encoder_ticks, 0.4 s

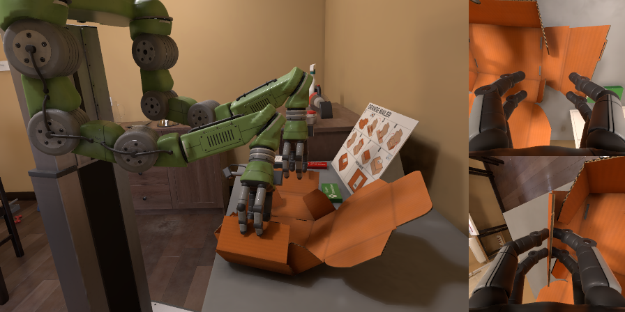R joints -26 -2 60 45 76 157 37, 494 -143 912, 0 -60 -80, 0 80 -60, 0, tips 18 -1 144, 18 12 146, -18 10 146, -18 -4 143. L joints 0 -3 67 50 70 -149 -26, 535 163 940, 0 -14 -99, 1 99 -14, 69, tips 18 43 147, 18 -42 146, -18 -43 147, -18 43 147. Torso joints 725. Base. Camera 685 -691 1255, -36 89 -29, 93 35 -7
1748,2026,2725,2561,2914,3829,2465,0,18,-1,144,18,12,146,-18,10,146,-18,-4,143,2048,2018,2806,2613,2842,351,1754,69,18,43,147,18,-42,146,-18,-43,147,-18,43,147,725,0,0,2048

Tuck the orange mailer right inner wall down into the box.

1707,2073,2679,2498,2847,3826,2507,0,18,15,133,18,-3,140,-18,-4,140,-18,11,134,2048,2017,2807,2613,2843,350,1754,70,18,42,147,18,-43,147,-18,-43,147,-18,42,147,725,0,0,2048
